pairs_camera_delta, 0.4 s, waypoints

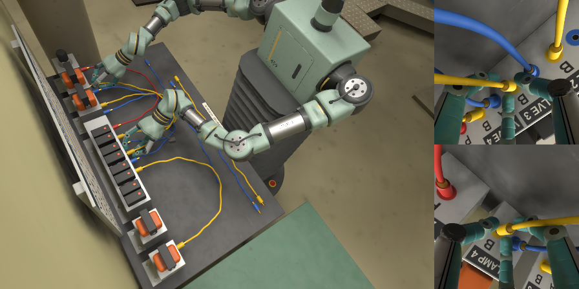R -486 -247 1093, -77 55 33, 54 83 -12, 23, tips 0 -20 147, 16 9 147, -18 10 147. L -304 21 981, -66 72 23, 54 66 -52, 28, tips 0 20 147, 17 -10 147, -24 -11 148. Base. Camera 962, 15 -47 -87

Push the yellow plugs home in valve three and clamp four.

R: position x=-3 y=+1 z=-1 rotation rx=-5.7 ry=-15.3 rz=+6.6 grip=-1 index index_x=+1 index_y=+0 index_z=-1 middle middle_x=+0 middle_y=+0 middle_z=+0 | L: position x=-2 y=+3 z=+1 rotation rx=-11.3 ry=-9.7 rz=+5.6 grip=-4 index index_x=+0 index_y=+0 index_z=+0 middle middle_x=+6 middle_y=+1 middle_z=-1 | base forward=+0 left=+0 turn_left=+0.0
